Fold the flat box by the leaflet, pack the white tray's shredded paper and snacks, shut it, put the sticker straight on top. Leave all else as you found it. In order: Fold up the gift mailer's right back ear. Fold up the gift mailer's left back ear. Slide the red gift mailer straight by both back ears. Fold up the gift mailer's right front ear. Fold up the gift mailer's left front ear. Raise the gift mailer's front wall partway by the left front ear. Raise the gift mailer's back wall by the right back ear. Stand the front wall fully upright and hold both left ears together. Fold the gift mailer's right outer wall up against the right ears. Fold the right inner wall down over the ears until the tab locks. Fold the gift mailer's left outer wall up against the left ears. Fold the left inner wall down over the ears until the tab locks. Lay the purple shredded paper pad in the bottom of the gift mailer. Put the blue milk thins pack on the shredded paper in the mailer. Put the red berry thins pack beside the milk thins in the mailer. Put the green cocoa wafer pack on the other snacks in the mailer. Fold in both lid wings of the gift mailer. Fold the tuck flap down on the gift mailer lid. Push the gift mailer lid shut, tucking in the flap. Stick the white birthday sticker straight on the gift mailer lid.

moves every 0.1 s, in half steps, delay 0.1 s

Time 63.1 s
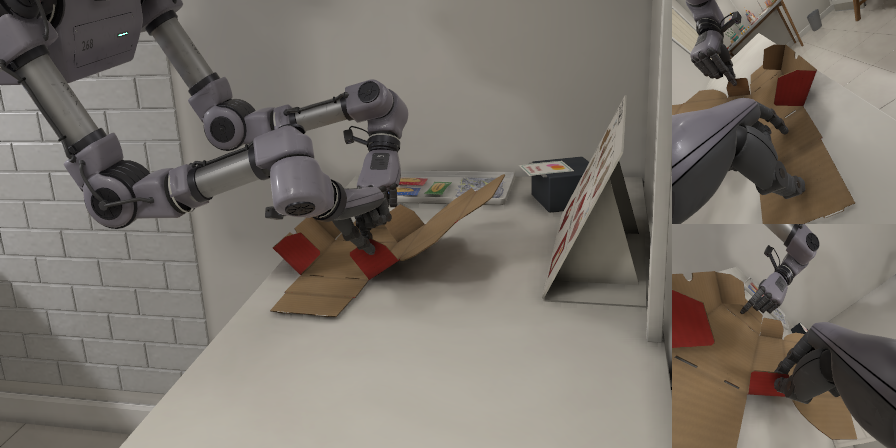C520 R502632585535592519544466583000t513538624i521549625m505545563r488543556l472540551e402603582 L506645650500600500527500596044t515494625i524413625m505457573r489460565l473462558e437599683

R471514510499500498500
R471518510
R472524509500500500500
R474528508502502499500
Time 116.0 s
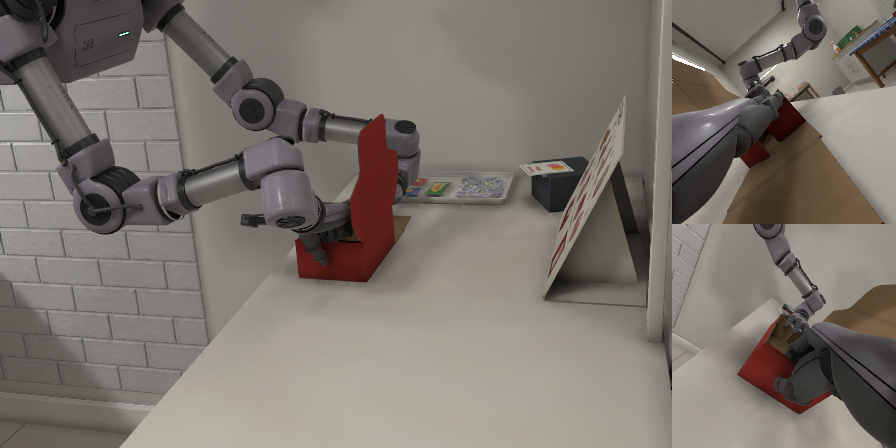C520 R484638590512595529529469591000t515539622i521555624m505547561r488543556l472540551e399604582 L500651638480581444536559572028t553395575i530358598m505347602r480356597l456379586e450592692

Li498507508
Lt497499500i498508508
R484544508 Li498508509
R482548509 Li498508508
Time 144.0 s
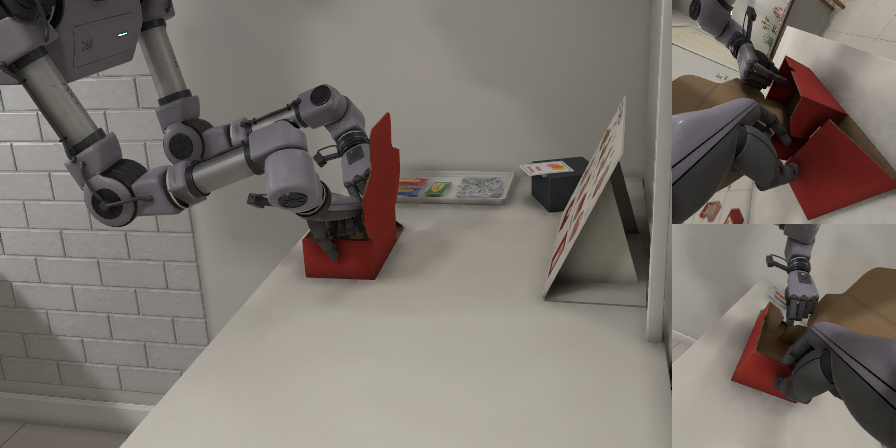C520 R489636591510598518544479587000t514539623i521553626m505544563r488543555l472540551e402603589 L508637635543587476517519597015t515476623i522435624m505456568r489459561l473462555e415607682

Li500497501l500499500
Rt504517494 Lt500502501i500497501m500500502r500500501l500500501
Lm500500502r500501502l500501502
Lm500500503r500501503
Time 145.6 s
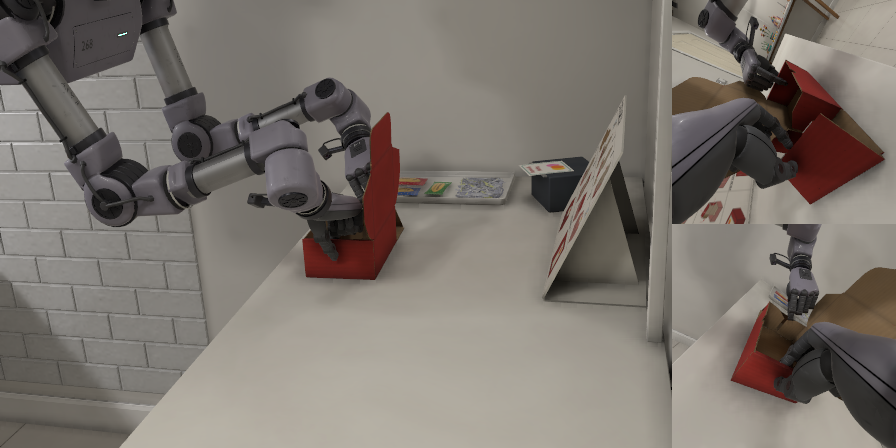C520 R489636591510598518544479588000t515539623i521553625m505544563r488543555l472540551e402603589 L508635640541587474521519596008t515473624i521442624m505456567r488459560l473461554e418607688

L502496518504502502500t500497499i500503499
L502498511t500495499i499505499m500500498r500499499l500500499
Lt501495499i500505499r500499498l500499499
Lm500499498l500499498
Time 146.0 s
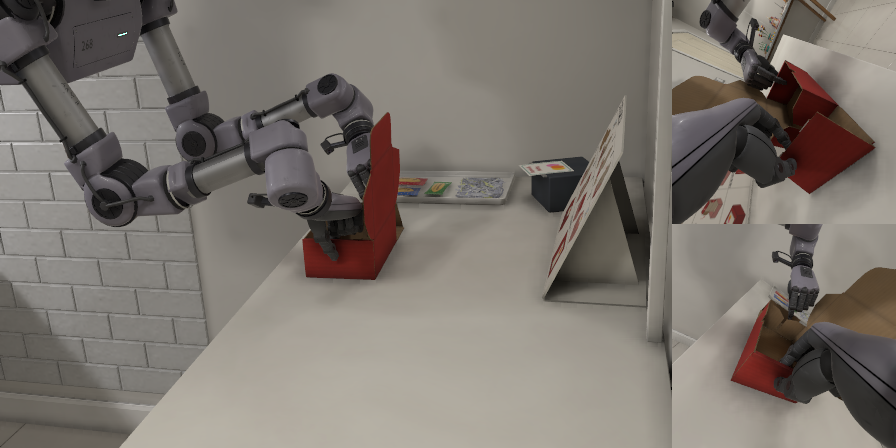C520 R489636591510598518544479588000t515539623i521553625m505544563r488543555l472540551e402603589 L509635643540588475522518596001t515468623i521447623m505456565r488458558l472461553e420607690

R498500501500500500500 Lt500498500i500501500m500499500r500500499l500500499
Lm500500501r500501501l500501501
Lt500497500i500502500
Lt500498500i500502500l500500501
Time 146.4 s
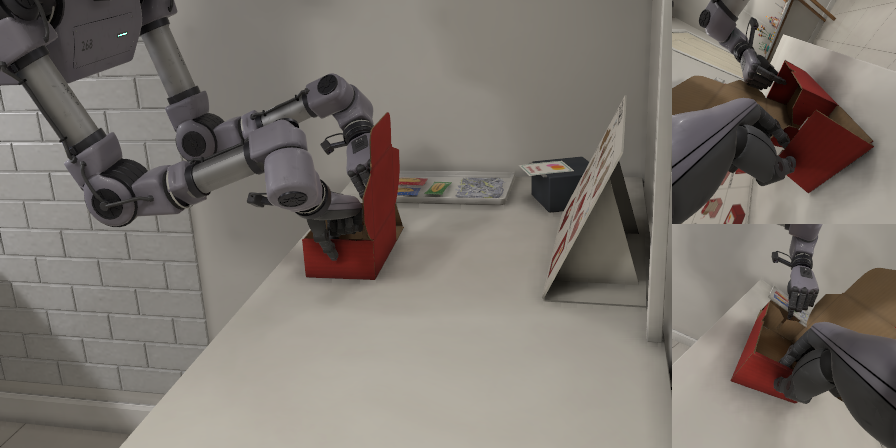C520 R489636591510598518544479587000t514538624i521553625m505544563r488543555l472540551e402603589 L509635643540588475522518596000t515466623i521449624m505456566r488459558l473461553e420607690

Lt500497500r500500501
R498506501t504515495i498480490 L501500504t500498500r500499500
R498512501t504513496i499482491 L502498513i500502500
R497516502501498502500t504512496i499483492 L502498518t500497499i500503499
Rt504511497i499484493 L502500513501498502500m500500499l500500499
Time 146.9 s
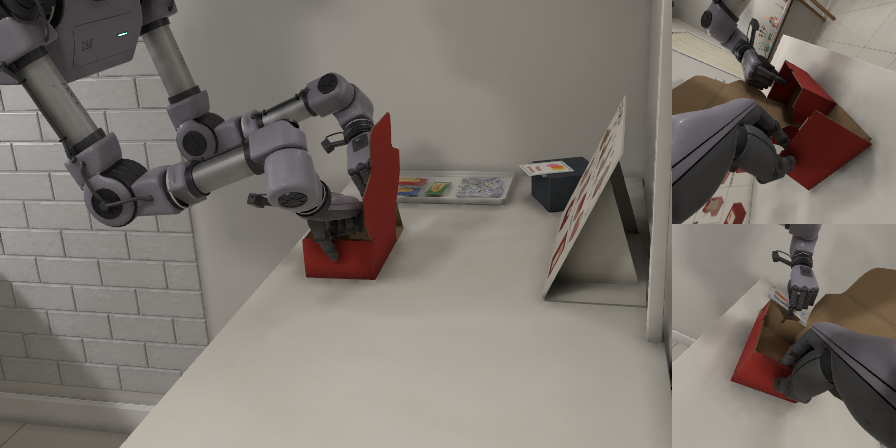C520 R489636591510598518544479587000t515538624i521553625m505544563r488543555l472540551e402603589 L509634645540588475522517596000t515465623i521449624m505456566r488458558l472461553e420607691

R496514501i499485493 Lt501497499i500503499
Rt503511497 L498500501500500500500r500500499
Rt503510497i499486494 Lt501497500
Li500503499m500500499
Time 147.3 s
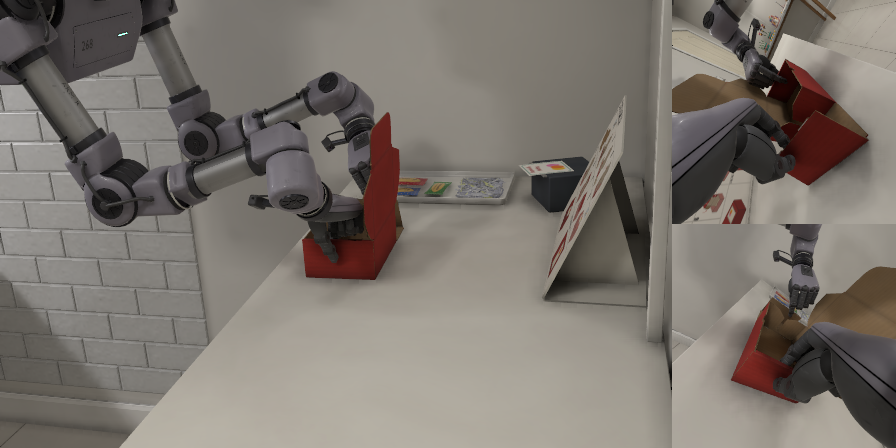C520 R489637591510598519543479588000t515537624i521553625m505544563r488543555l472540551e402603588 L510634646540588475521517596000t515465623i521450624m505456565r488458558l472461552e421607693

L498502501r500500499
Lt500496499i499504499l500499499
Lt500495499i499505498
Ri499487494 L498502501m500499499
Lt501495499i500506498r500499499
hold
L498502501l500500499
Lt501495499i499507498
Rt503511497i499486494 Lt501494498i499508497
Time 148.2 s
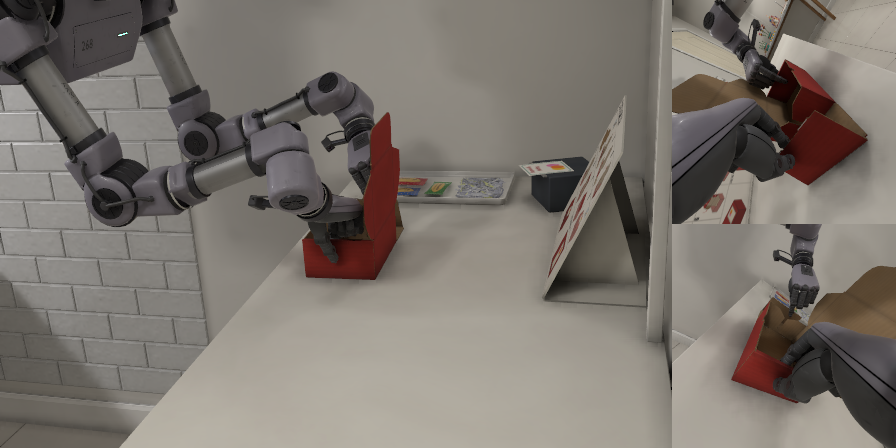C520 R489637591510598519543479588000t515537624i521553625m505544563r488543555l472540551e402603588 L510634646540588475521517596000t515463623i521450624m505455563r488457556l472460551e421607693

R496512501504500499500t503517494i498480490r500500501 L498496497503500501500t502489496i499512494
R497516499509500496500t503519493i498478489 L499488491507500500500t503484494i499516491
R496518498508500497500 L496478483506500498500
R497518499t504519493 L496470479506500498500t503483494i499517492
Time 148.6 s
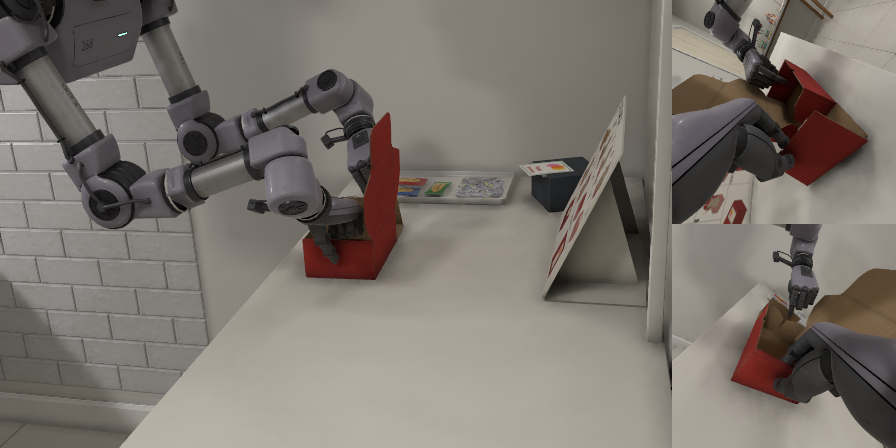C520 R489637591512597523543475587000t515538624i521553625m505544563r488543556l472540551e402603587 L509632645540589478521514597000t514463623i521452624m505455563r488457556l472460551e421607691

Rr500500499 L494466477
L493464476t504482494i499518491
R497516502 L492466477498502501500t504482493
L492470477496502501500
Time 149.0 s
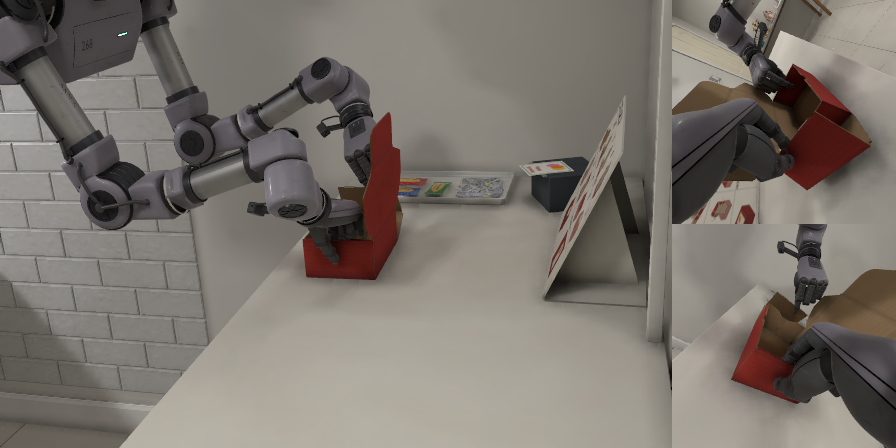C520 R489637591512597523543474587000t515539624i521553625m505544563r488543555l472540551e401603586 L508625640541589481521512597000t514463623i521452624m505455563r488457556l472460551e421606683

L495480482
L496490486497500502500
R497516502 L496496491
hold
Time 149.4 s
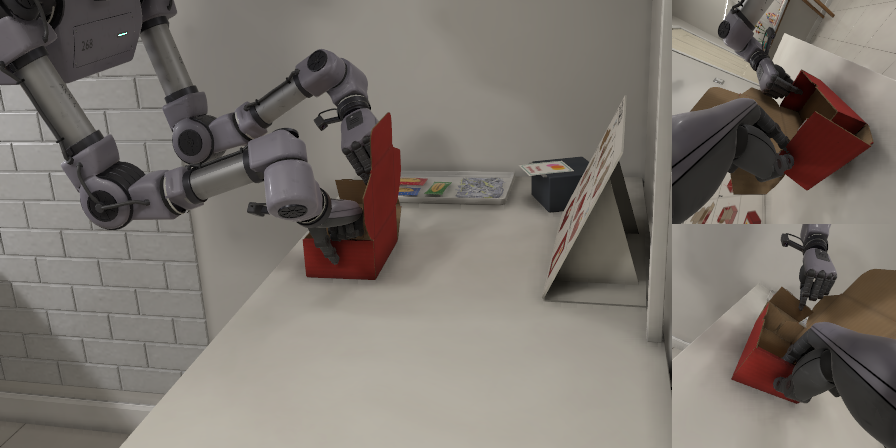C520 R489638591512597523543474587000t515539624i521553625m505544563r488543555l472540551e401603586 L508621637541589479521513597000t513463623i521452624m505455563r488457556l472460551e421605678

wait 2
Lt503489497i499511495
Lt501498499i500502499
Lt500501500i500499500
hold
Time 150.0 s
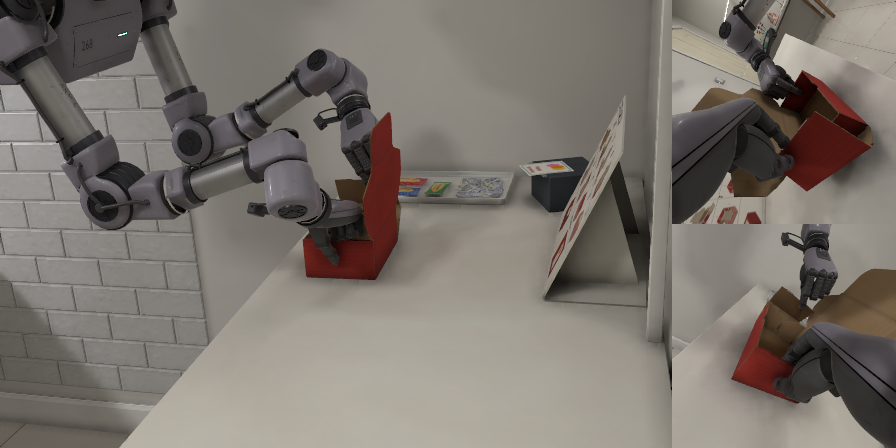C520 R489638591512597523543474586000t515539624i521553625m505544563r488543555l472540551e401603586 L507621636540589479521514597000t513464623i521450625m505455563r488457556l472460551e421605678

Lt500501500
Li500500499
Lt500503500i500497500
Lt501508500i501487500m500501504r500502504l500501504
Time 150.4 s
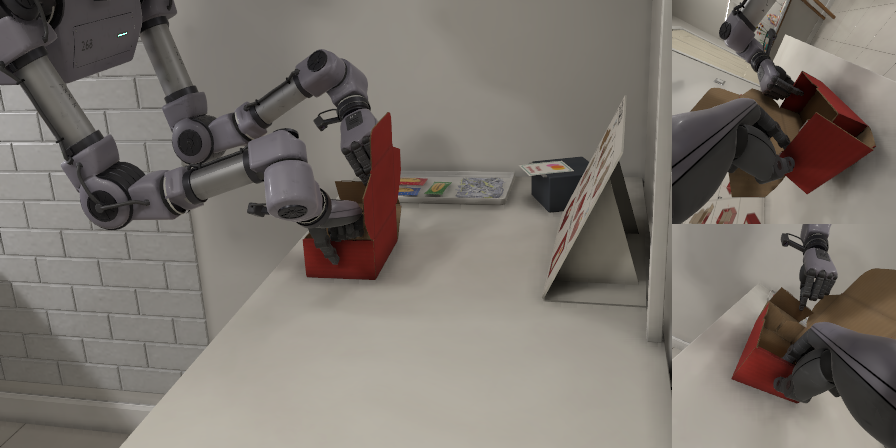C520 R489638591512597523543474586000t515539624i521553625m505544563r488543555l472540551e401603586 L507621636540589478521514597000t513466623i521449624m505455563r488457556l472460551e421605679

Lt502514500i502482500m500502507r500501505l501502505
Lt502513501i502484501m500502508r500501505l501502506
Lm500500506r500501505l500501504
Lm500500504r500501504l500500504
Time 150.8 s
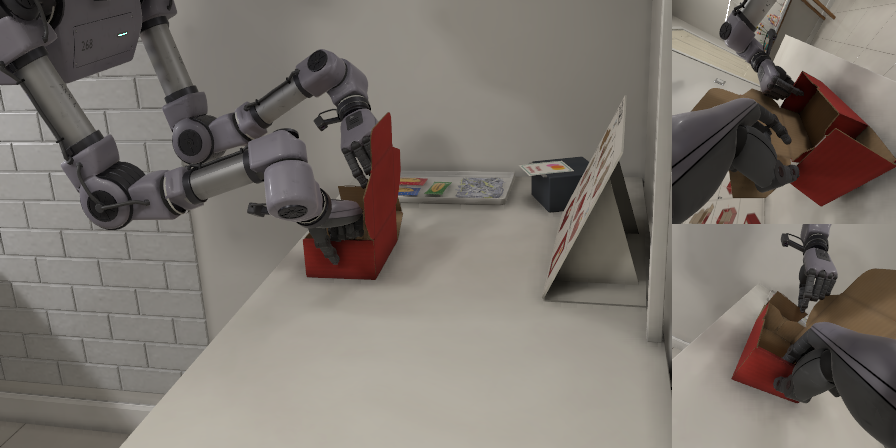C520 R489638591512597523543474586000t515539624i521553625m505544563r488543555l472540551e401603586 L507621636540589478521514597022t515481624i523430625m505457572r488458562l473462557e421605679

L499500503r500501504
L499498503
L499494503499500503500m500500501
L497486502498502508500
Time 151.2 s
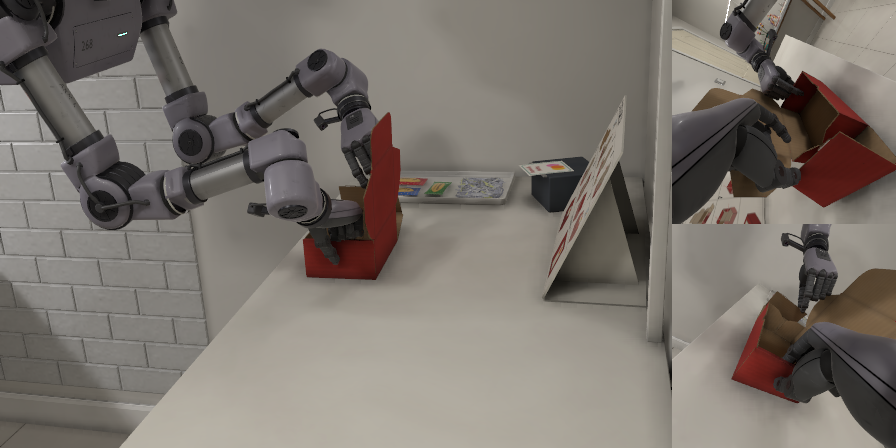C520 R489638591512597523543474586000t515539624i521553625m505544563r488543555l472540551e401603586 L507621637540589478521514597024t515482624i523429626m505457574r489459566l473462559e421605679

L494480509492504513500
L494478523483506518500t500499500
L498482540477508520500t500498500
L498484547474508519500t500498500
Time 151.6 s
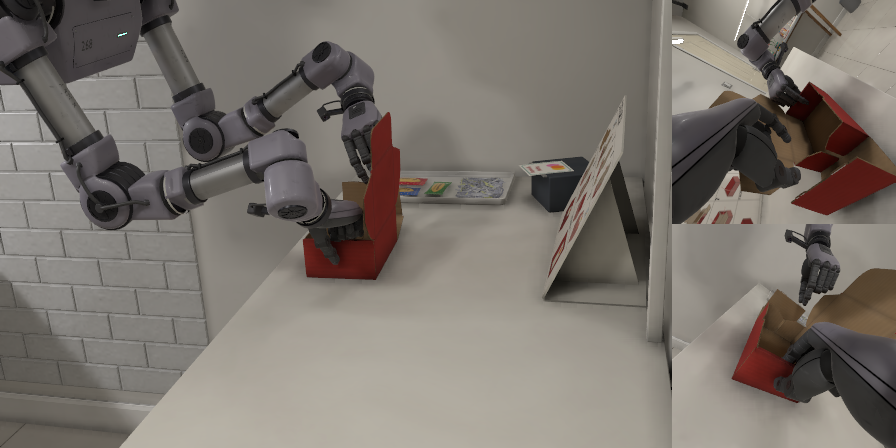C520 R489638591512597523543474586000t515539624i521553625m505544563r488543555l472540551e401603586 L506617639530591470522524594023t515482624i523429626m505457574r489459566l473462559e425605685

L497488550474508519500t500497500
L499496553476508521500
L502504561474510522500
L504514567471510522500
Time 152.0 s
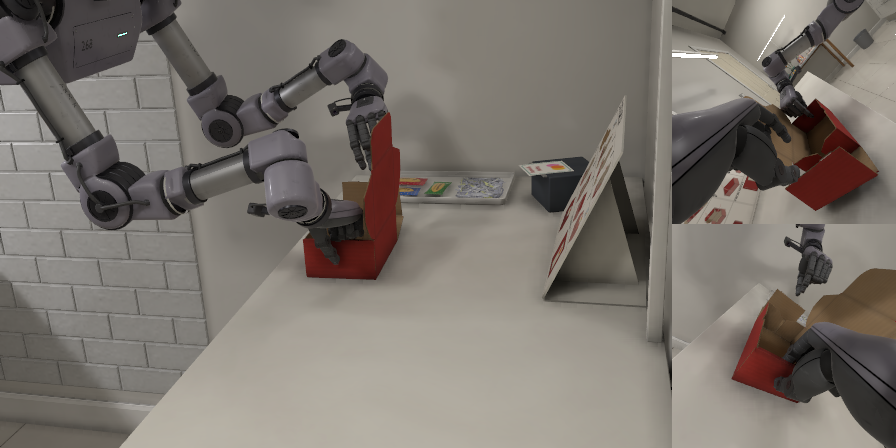C520 R489638591512597523543474586000t515539624i521553625m505544563r488543555l472540551e401603586 L506615649514587453523544587020t515479624i523429626m505457574r489459566l473462559e431603708

L504524567470508520500
L503536558472506519500
L501554538474504515500
L499578517478502510500
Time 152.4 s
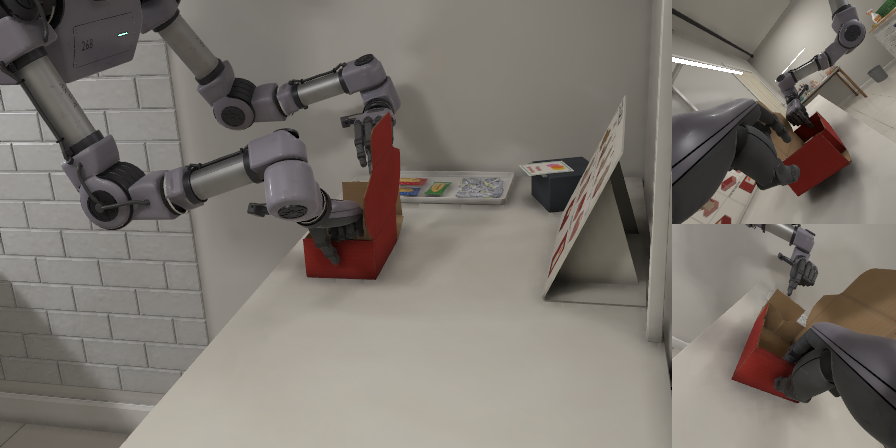C520 R489638591512597523543474586000t515539624i521553625m505544563r488543555l472540551e401603586 L506623662498574433519566573020t515478624i523429626m505457574r489459566l473462559e436597724

L498578504483502507500
L497546499
hold
L498502501502500499500
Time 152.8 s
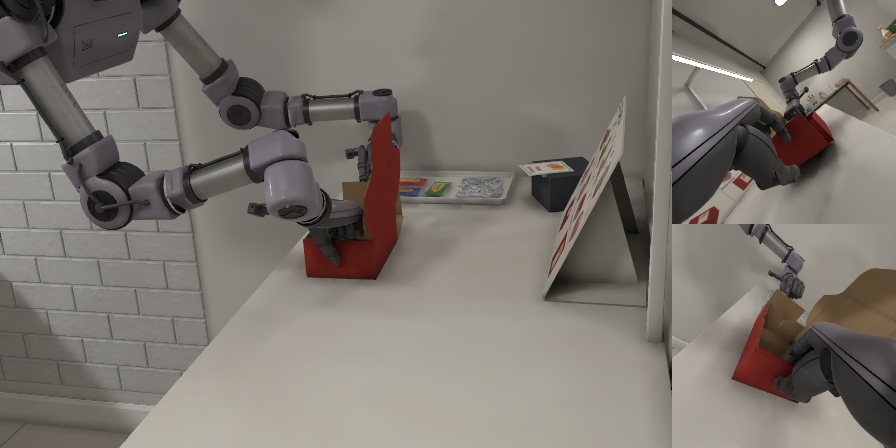C520 R489638591512597523543474586000t515539624i521553625m505544563r488543555l472540551e401603586 L506633662495569427517572567020t515478624i523429626m505457574r489459566l473462559e439596720

hold
L498502501500500500500
hold
hold
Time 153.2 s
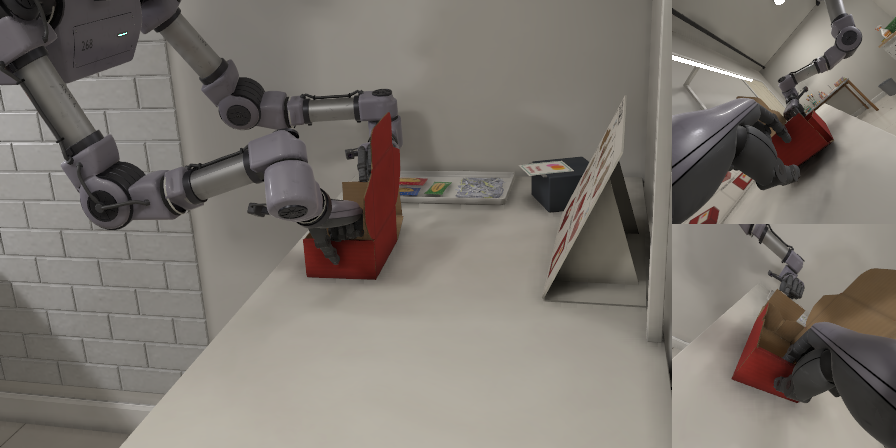C520 R489638591512597523543474586000t515539624i521553625m505544563r488543555l472540551e401603586 L506633662496569428517572567020t515478624i523429626m505457574r489459566l473462559e439596720

Rt504517494i498477488
hold
L498498501
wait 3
L494512484
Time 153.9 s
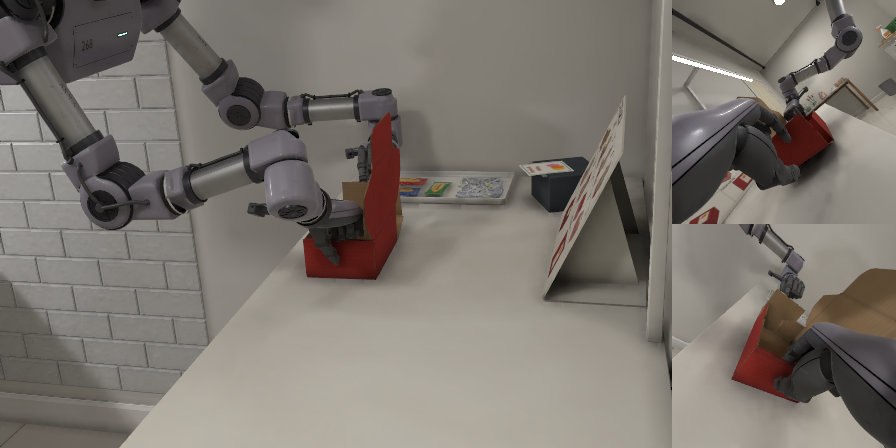C520 R489638591512597523543474586000t515539624i521553625m505544563r488543555l472540551e401603586 L506632662496569428518572567020t515478624i523429626m505457574r489459566l473462559e439596720

L491524468
L487528458
L490524463
L491520468498500501500
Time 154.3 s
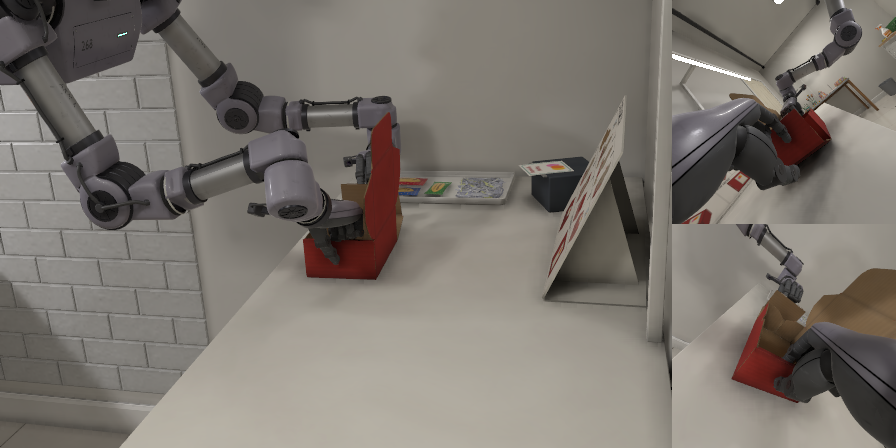C520 R489638591512597523543474586000t515539624i521553625m505544563r488543555l472540551e401603586 L504636656496569427518572567020t515478624i523429626m505457574r489459566l473462559e438598716

L491512472496500501500i500499500
L492502481496500501500
L496496491
L497490495498500501500
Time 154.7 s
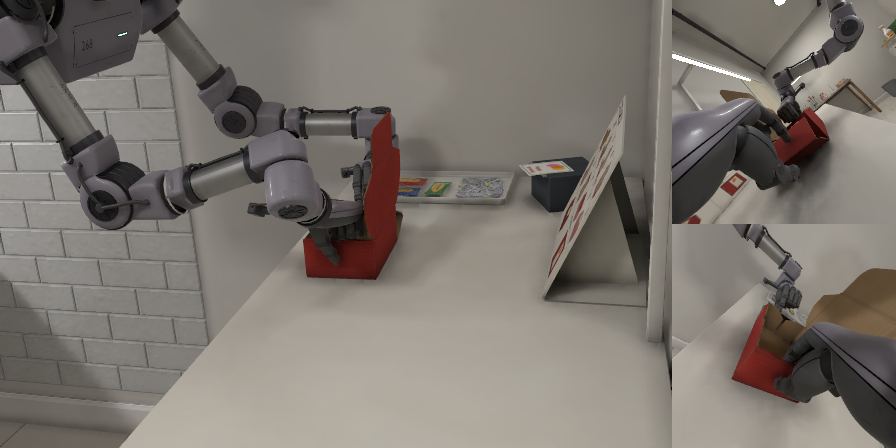C520 R489638591512597523543474586000t515539624i521553625m505544563r488543555l472540551e401603586 L503639650495567426517574565020t515478624i523429626m505457574r489459566l473462559e437599712

L497486495
L496484491502500499500
L497484488504500499500
L494484484504500499500
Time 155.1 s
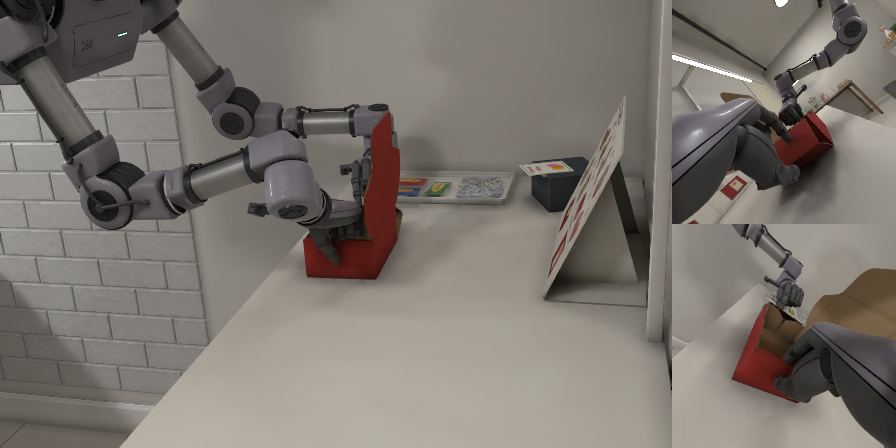C520 R489638591512597523543474586000t515539624i521553625m505544563r488543555l472540551e401603586 L502635648495567426517574565020t515478625i523429626m505457574r489459566l473462559e436600711

L492482481504500499500
L490478471
L489472462
L487472456
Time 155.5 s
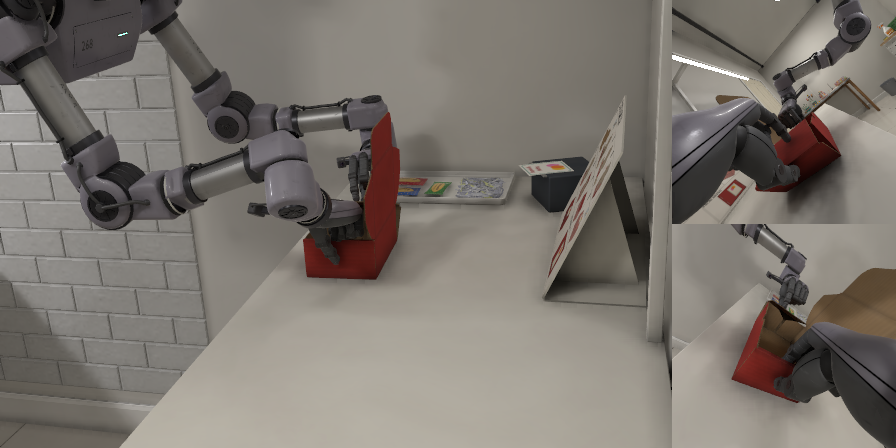C520 R489638591512597523543474586000t515539624i521553625m505544563r488543555l472540551e401603586 L501631643495569428517572567021t515479625i523428626m505457574r489459566l473462559e433602708

L487478456
L490490463t500499500
L492502477
L495510489503500498500t500498500
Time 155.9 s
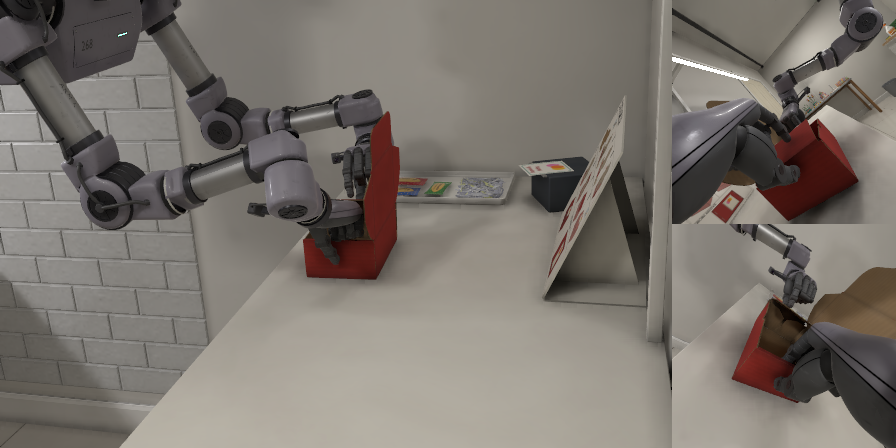C520 R489638591512597523543474586000t515539624i521553625m505544563r488543555l472540551e401603586 L499627635495569428517572567021t515479625i523428626m505457574r489459566l473462559e431603704

L497512492506500498500
L497506495504500499500
hold
hold
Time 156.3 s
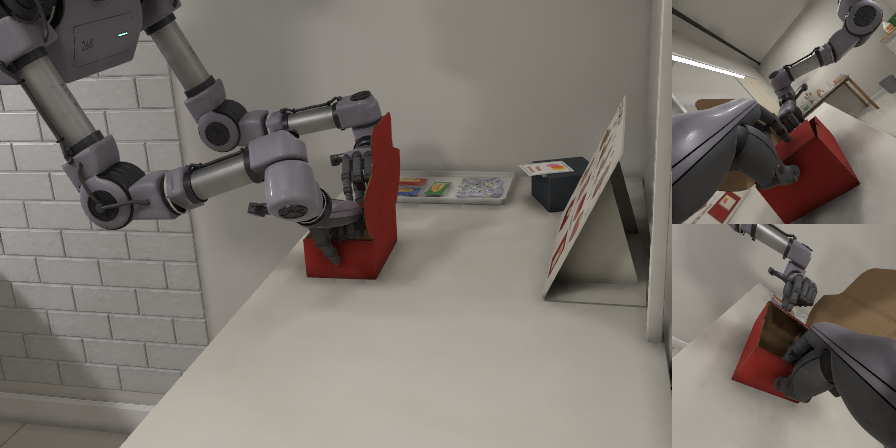C520 R489638591512597523543474586000t515539624i521553625m505544563r488543555l472540551e401603586 L498629633496571430518569570021t515479625i523428626m505457574r489459566l473462559e430604702

L499504498t500498499
hold
hold
L495504496506500501500t501500500i500502500
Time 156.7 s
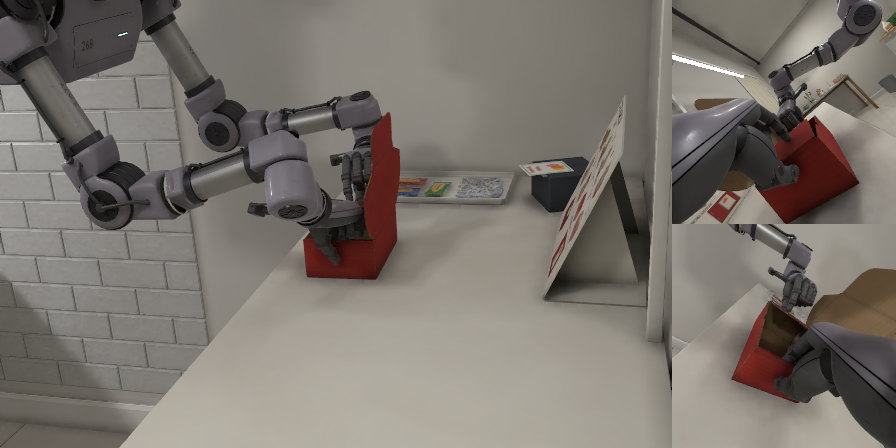C520 R489638591512597523543474586000t515539624i521553625m505544563r488543555l472540551e401603586 L499629633496571430518569570020t515478624i523428626m505457574r489459566l473462559e430604702

L495506496512502499500t500501501i499505500
L495508496516504499500
L498510497519504499500i500506500
L499514498524504501500t501498500i500502500
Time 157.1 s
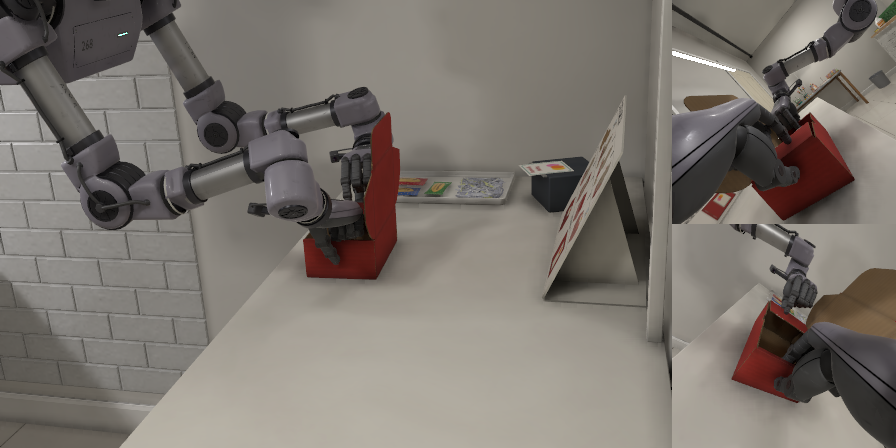C520 R489638591512597523543474586000t515539624i521553625m505544563r488543555l472540551e401603586 L498631633495579438520561577020t514480625i522433626m505457574r489459566l473462559e430604698

L499516498532504501500t501491498i499507498m500500499r500500499l500500499
L499516498536504500500t501489498i499507498m500500498r500500498
L500516500538504499500t501492499i500507498m500500497l500500498
L501514502532504501500
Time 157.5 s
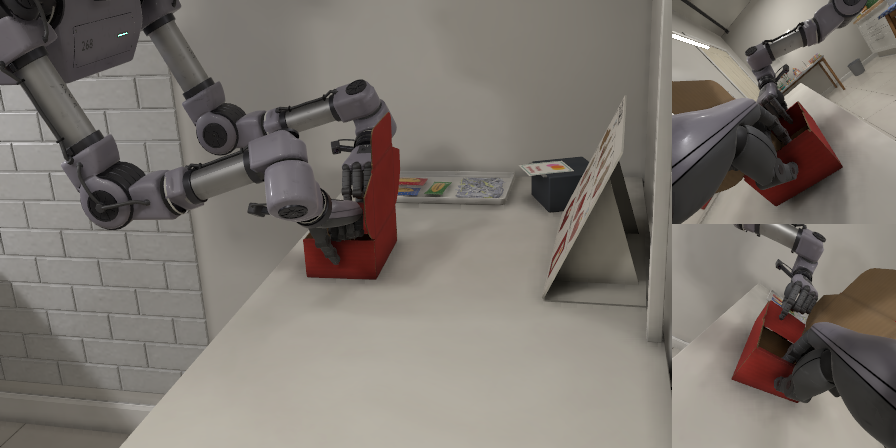C520 R489638591512597523543474586000t515539624i521553625m505544563r488543555l472540551e401603586 L498634633494590456522544587010t515473623i522438625m505457573r489459564l473462559e431603692

L501512502523504502500i499505499r500500499
L501510504514502503500t500496499i500505499m500500499l500500499
L500506507t500494499i499506499r500500499
L499506510t500493499i499507498m500500499r500500499l500500499
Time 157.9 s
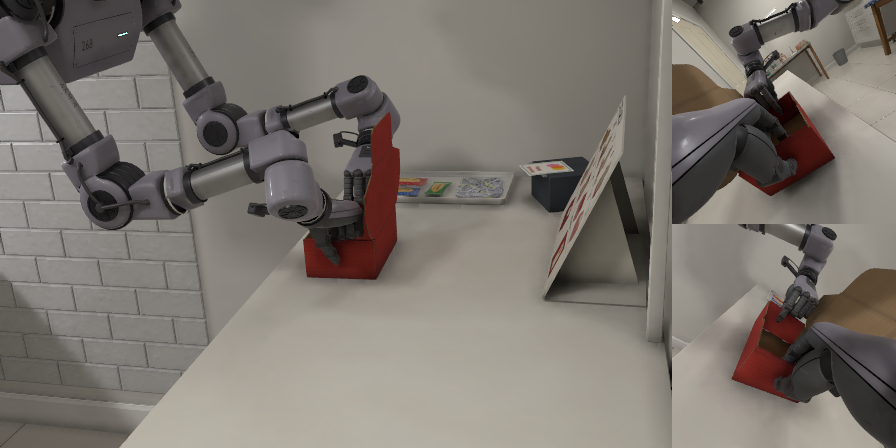C520 R489638591512597523543474586000t515539624i521553625m505544563r488543555l472540551e401603586 L499636634492595470523531592005t515469623i522441624m505457570r489459563l473462557e433602685

Lt500493499i499509497r500500499
L499506506t501493499i499512496m500500499r500500499l500500499
Rt505516494i498476487 Lt501493498i499514495r500500499
Lt501492498i499515495m500500499
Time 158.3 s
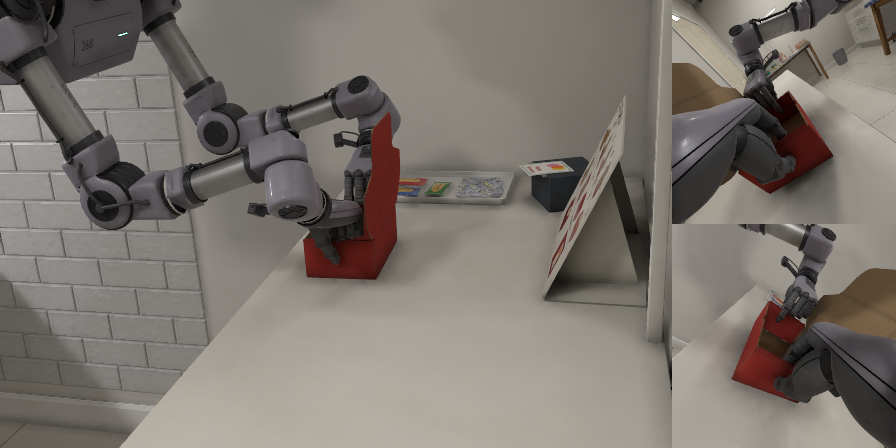C520 R489638591512597523543474586000t515539624i521553625m505544563r488543555l472540551e401603586 L499636634492595470523531592001t515465623i521442624m505456569r489459562l473462556e433602686

Lt501490497i499516494r500500499l500500499
Lt501489497i499516494m500500499
Lt502488496i499517493r500499499
Lt502487495i499518492m500500499
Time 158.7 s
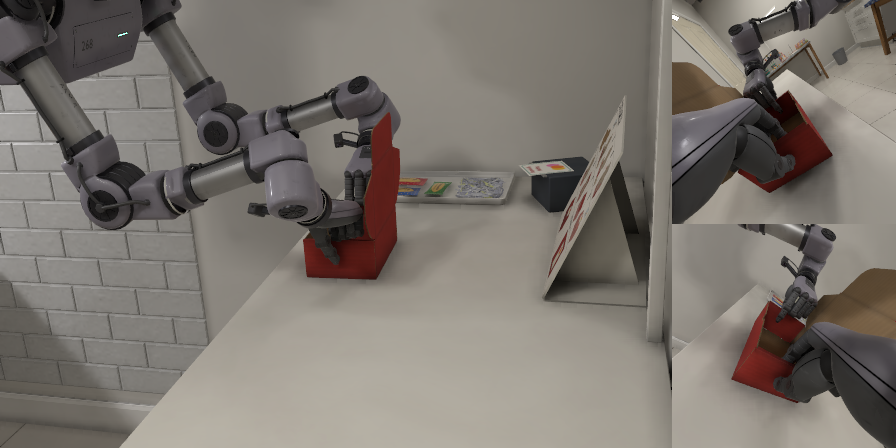C520 R489638591512597523543474586000t515539624i521553625m505544563r488543555l472540551e401603586 L499637635492595470523531592000t515464623i521445624m505456568r489459561l473462555e433602686

Lt502486495i499519491l500499499
Lt502485495i499519491r500500499
Lt502484494i498519490m500500499
Lt502483494i498520490r500500499
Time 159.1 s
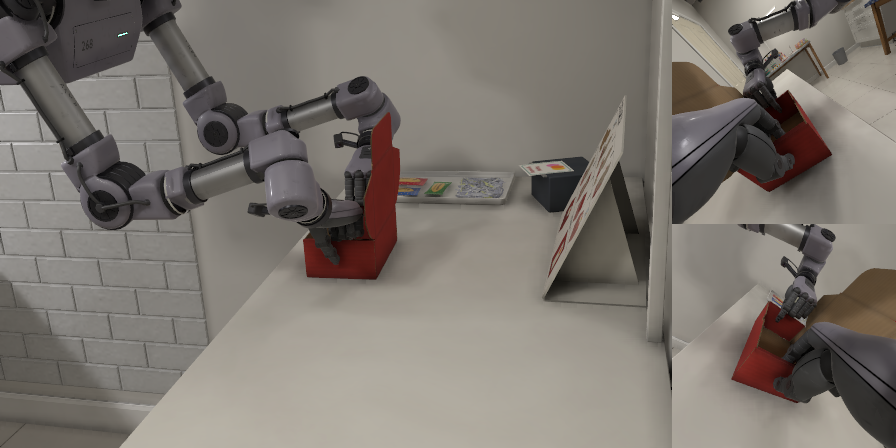C520 R489638591512597523543474586000t515539624i521553625m505544563r488543555l472540551e401603586 L499637635492595470523531592000t515462622i521447624m505456568r488459560l473461554e433602686

L497504502t502482493i498522489m500499498r500500499l500500499
L497508502500502500500t503481493m500499498r500499498
L496512501t503482493m500499498r500499498l500499498
L494516502t503484494i499520489m500500498r500499498
L491520501t502486495i498519490m500500498r500499498l500499498
L489524502t502488496i498518491
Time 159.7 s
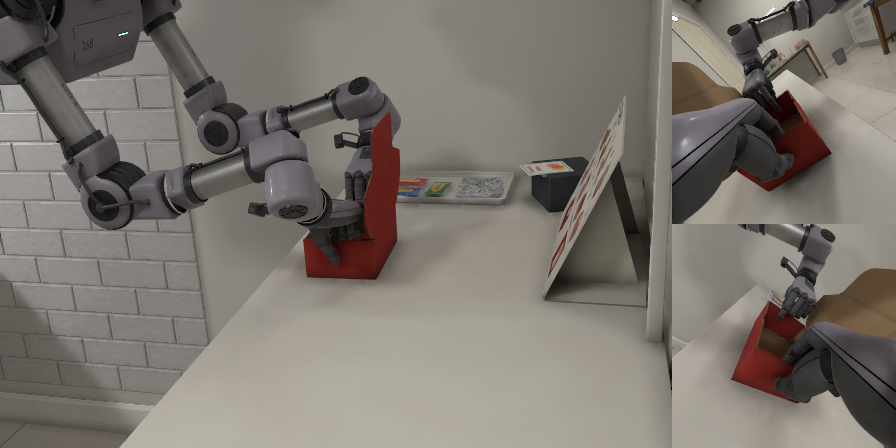C520 R489638591512597523543474587000t515538624i521553625m505544563r488543555l472540551e401603586 L499637635493595470524531592000t515461622i521446624m505455564r488457557l472460552e433602686

L488526501t502487495i499517492
L487530502m500500499
L487532502t502488496i499516493
hold
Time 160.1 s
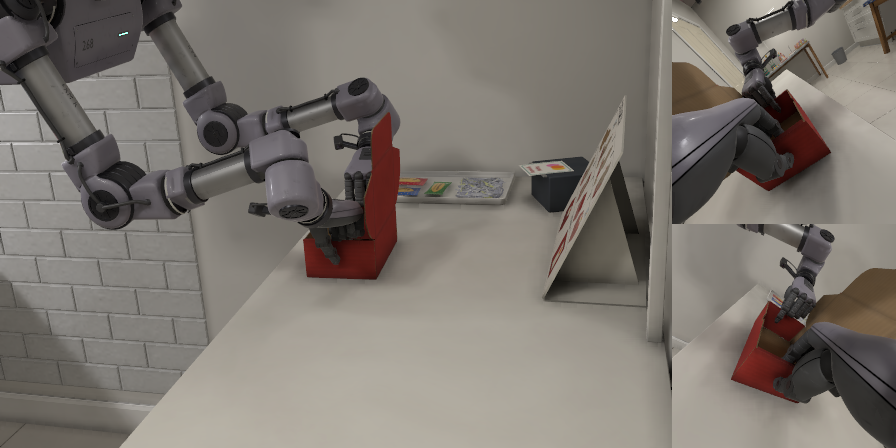C520 R489638591512597523543474587000t515538624i521553625m505544563r488543555l472540551e401603586 L499638635493595470524531592000t515461622i521446624m505454563r488457556l472460551e432602686

hold
hold
hold
hold
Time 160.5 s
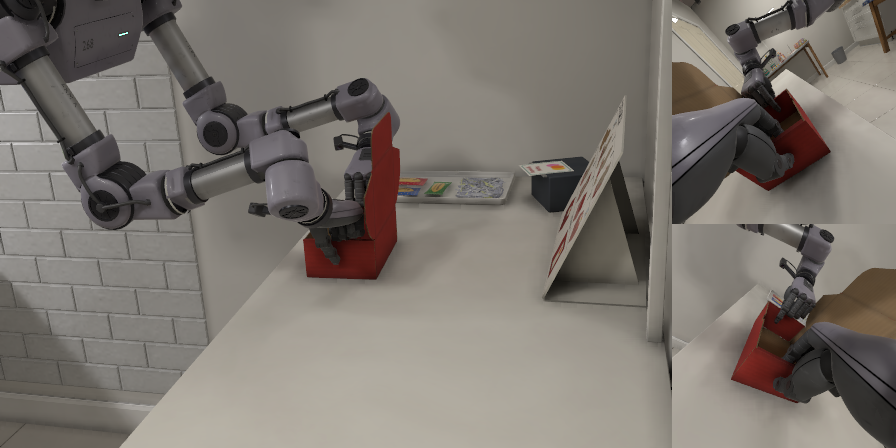C520 R489638591512597523543474587000t515538624i521553625m505544563r488543555l472540551e401603586 L499638635494595470524531592000t515462622i521446625m505454562r488457556l472460551e432602686

Lt502488496
L487526502502500503500
L487526502508500502500
L487526502516500499500
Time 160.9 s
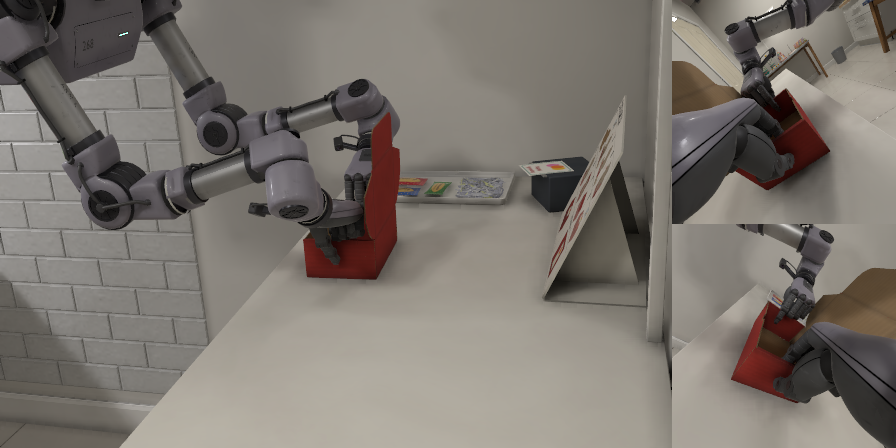C520 R489638591512597523543474587000t515538624i521553625m505544563r488543555l472540551e401603586 L499638635494595470524530592000t515462622i521446625m505454563r488457556l472460551e432602686

L486526500521500498500
L487526502519500499500
L487526502516500499500
L486528504516500499500
